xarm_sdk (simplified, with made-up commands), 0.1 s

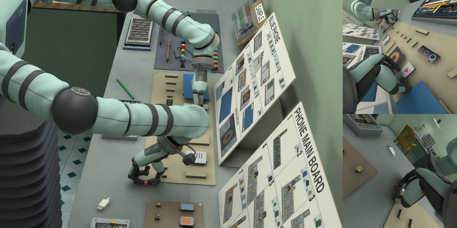R 472 -269 -2, 0 0 -100, -100 -3 0, 1, tips 15 29 90, 16 48 91, 5 37 56. L 593 99 7, 0 1 -100, -3 100 1, 11, tips 14 -22 90, 15 -56 92, 5 -37 56. Base. Camera 530 -1356 853, -1 86 -52, 100 4 5
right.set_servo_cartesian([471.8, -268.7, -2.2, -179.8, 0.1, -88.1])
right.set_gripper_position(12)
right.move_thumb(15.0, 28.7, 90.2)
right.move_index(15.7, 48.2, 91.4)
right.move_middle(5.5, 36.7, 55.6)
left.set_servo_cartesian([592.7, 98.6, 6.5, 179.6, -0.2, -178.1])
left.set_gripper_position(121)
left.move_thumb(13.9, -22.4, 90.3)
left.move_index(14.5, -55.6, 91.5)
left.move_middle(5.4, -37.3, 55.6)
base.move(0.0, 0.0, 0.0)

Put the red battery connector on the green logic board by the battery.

right.set_servo_cartesian([472.0, -268.3, 3.1, -179.8, 0.1, -88.1])
right.set_gripper_position(2)
right.move_thumb(15.6, 33.5, 88.1)
right.move_index(16.2, 44.7, 90.0)
right.move_middle(5.5, 36.7, 53.9)
left.set_servo_cartesian([592.8, 98.4, 5.8, 179.6, -0.2, -178.2])
left.set_gripper_position(0)
left.move_thumb(13.6, -24.7, 89.4)
left.move_index(15.3, -50.8, 89.8)
left.move_middle(5.4, -37.4, 55.6)
